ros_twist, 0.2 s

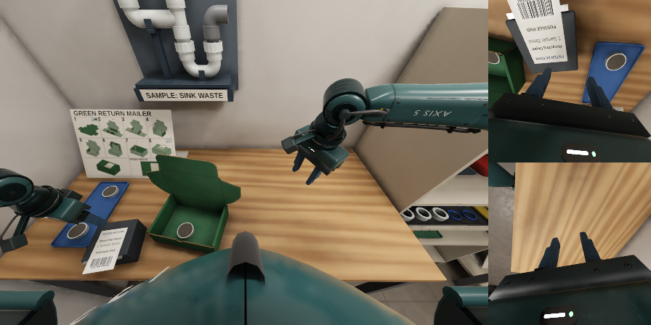R 401 -158 253, 10 5 -99, 82 56 10, 40. L 324 451 130, 15 -4 -99, 18 98 -1, 68. Base. Head 0 45. Camera 111 0 584, 71 0 -71, 1 -100 0

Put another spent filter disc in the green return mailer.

right_twist: {linear: {x: 0.000, y: 0.000, z: 0.000}, angular: {x: 0.00, y: 0.00, z: 0.00}}
right_gripper: {position: 0.040}
left_twist: {linear: {x: 0.013, y: 0.214, z: -0.072}, angular: {x: -0.02, y: -0.10, z: 0.00}}
left_gripper: {position: 0.069}
cmd_vel: {linear: {x: 0.000, y: 0.000}, angular: {z: 0.00}}
head: {pan: 0.00, tilt: 0.00}
